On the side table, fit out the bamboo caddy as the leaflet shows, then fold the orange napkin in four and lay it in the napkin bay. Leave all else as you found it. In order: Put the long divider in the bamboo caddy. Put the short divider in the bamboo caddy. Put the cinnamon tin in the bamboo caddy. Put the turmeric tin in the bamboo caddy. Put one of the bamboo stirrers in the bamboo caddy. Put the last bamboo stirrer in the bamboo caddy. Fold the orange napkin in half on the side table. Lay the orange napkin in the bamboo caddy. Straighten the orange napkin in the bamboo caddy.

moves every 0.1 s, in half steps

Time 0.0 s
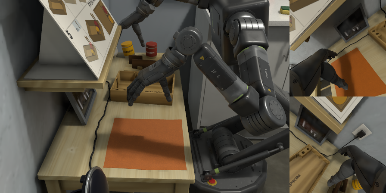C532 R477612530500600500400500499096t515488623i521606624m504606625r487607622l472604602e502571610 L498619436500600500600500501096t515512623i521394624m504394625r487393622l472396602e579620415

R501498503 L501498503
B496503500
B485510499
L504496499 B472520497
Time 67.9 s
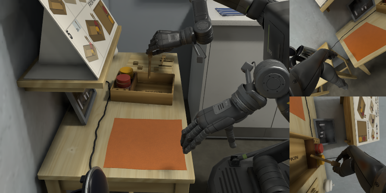C532 R500616516439561550422466447008t515531625i515561625m506545563r490543556l478541551e554561577 L534619384500600500600500497096t515512623i521394624m504394625r487393622l472396602e614620359

R469484418537486514500
R459488423537486510500
R442492428536488506500
R421500443532492498500
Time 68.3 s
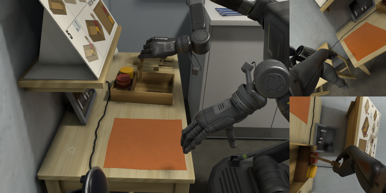C532 R493614503431545557429474435008t515531625i515561625m506545563r490543556l478541551e549558558 L534619384500600500600500497096t515512623i521394624m504394625r487393622l472396602e614620359

R410506460525496492500
R405510476519498487500
R409514484515498487500
R424518497507498486500
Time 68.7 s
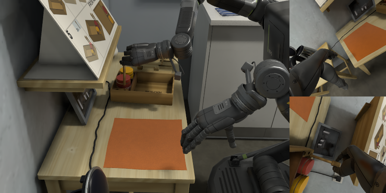C532 R474615494432538563429491430008t515531625i515561625m506545563r490543556l478541551e547561547 L534619384500600500600500497096t515512623i521394624m504394625r487393622l472396602e614620359

R446520505501500488500
R471514510499500492500
hold
hold
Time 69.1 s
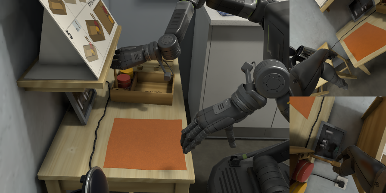C532 R466618495435541564429496430008t515531625i515561625m506545563r490543556l478541551e546564545 L534619384500600500600500497096t515512623i521394624m504394625r487393622l472396602e614620359

hold
hold
hold
Rt502511497i501491498
R504498502
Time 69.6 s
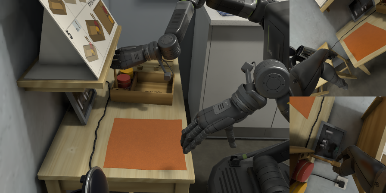C532 R466618495435541563429495430007t516531625i515562626m506545563r490543556l478541551e546564546 L534619384500600500600500497096t515512623i521394624m504394625r487393622l472396602e614620359

hold
R504496504
hold
hold
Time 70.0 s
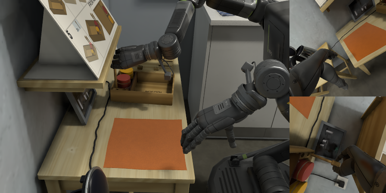C532 R466618495435541563429495430007t516532624i515562626m506545563r490543556l478541551e547563546 L534619384500600500600500497096t515512623i521394624m504394625r487393622l472396602e614620359

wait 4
R502502500502500498500
R502504500504500494500t500509497
R502508500
R502510502502498496500
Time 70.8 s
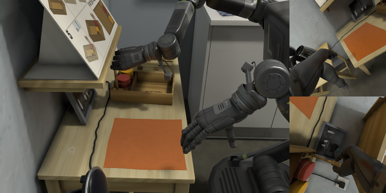C532 R466620495436542564429499430007t516532624i515562626m506545563r490543556l478541551e546564545 L534619384500600500600500497096t515512623i521394624m504394625r487393622l472396602e614620359

R504512502
R504512504502500498500
R502508502
hold
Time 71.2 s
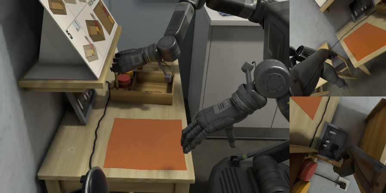C532 R467622495436541565429500429007t514532624i515562626m506545563r490543556l478541551e546565545 L535619384500600500600500497096t515512623i521394624m504394625r487393622l472396602e614620359

hold
hold
hold
R502490504
R502484504
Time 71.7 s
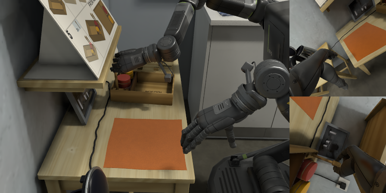C532 R467621495436542565429501429007t514532624i515562626m506545563r490543556l478541551e546565545 L534619384500600500600500497096t515512623i521394624m504394625r487393622l472396602e614620359

R502484502
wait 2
R502496502
hold
Rt502509498i502489497
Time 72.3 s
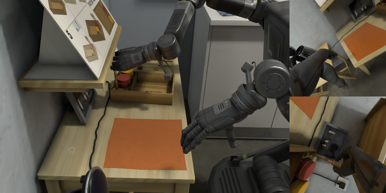C532 R466620495436542565429500429007t515532624i515562626m506545563r490543556l478541551e547564545 L534619384500600500600500497096t515512623i521394624m504394625r487393622l472396602e614620359

hold
hold
hold
hold
hold
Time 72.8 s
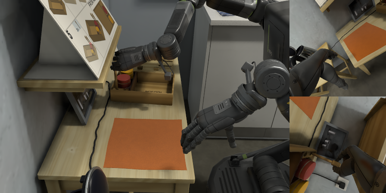C532 R466620495436542565429500429007t516531624i516562626m506545563r490543556l478541551e547564545 L534619384500600500600500497096t515512623i521394624m504394625r487393622l472396602e614620359

R504496502500492500500
R504496504500484500500
R506496506500476500500
R505498508502470498500
